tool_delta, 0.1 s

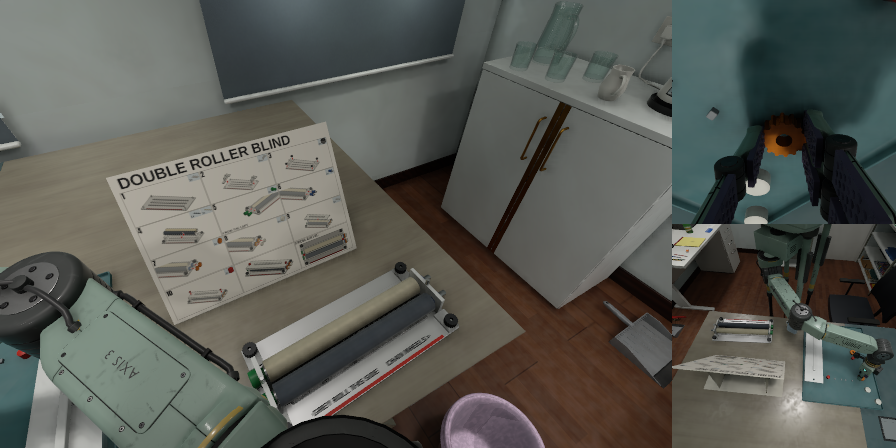R -722 565 148, -26 96 10, -34 0 -94, 29. Base. Head 2 45. Camera 1344, 0 70 71, 100 0 0

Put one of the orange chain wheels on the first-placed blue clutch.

R500500500500500500471 B500500500 E501500
